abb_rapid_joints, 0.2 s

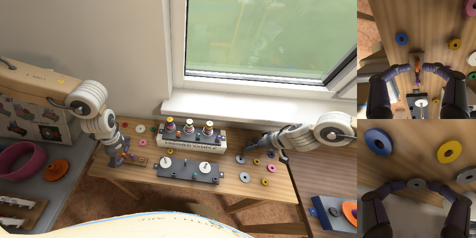R joints 79 50 -111 100 -37 -18 8, 439 -274 2, 33 23 -91, -56 83 0, 46, tips 0 -31 130, 0 31 130. L joints 96 35 -122 120 -62 -12 -13, 305 255 35, 0 0 -100, 100 -7 0, 22, tips 0 19 130, 0 -19 131. Torso joints 462. Base. Camera 99 9 584, 61 8 -79, 12 -99 0
T_ROB_R: MoveAbsJ [79.2,49.6,-110.5,100.0,-37.0,-17.9,7.5], vmax, fine, tool0;
T_ROB_R: g_MoveTo 45.7;
T_ROB_R: Set_thumb [0.0,-31.3,130.3];
T_ROB_R: Set_index [0.0,30.9,130.4];
T_ROB_L: MoveAbsJ [95.6,35.2,-122.1,119.8,-62.2,-11.6,-12.8], vmax, fine, tool0;
T_ROB_L: g_MoveTo 21.5;
T_ROB_L: Set_thumb [0.0,19.3,129.8];
T_ROB_L: Set_index [0.0,-18.9,130.7];
Set_torso [462.3];
Set_base [0.0,0.0,0.0];

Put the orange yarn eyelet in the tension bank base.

T_ROB_R: g_MoveTo 46.0;
T_ROB_R: Set_thumb [0.0,-31.4,130.4];
T_ROB_R: Set_index [0.0,31.1,131.1];
T_ROB_L: MoveAbsJ [95.6,35.3,-122.1,119.9,-62.1,-11.7,-12.9], vmax, fine, tool0;
T_ROB_L: g_MoveTo 15.8;
T_ROB_L: Set_thumb [0.0,14.3,129.8];
T_ROB_L: Set_index [0.0,-13.9,130.7];
Set_base [0.2,0.1,0.0];
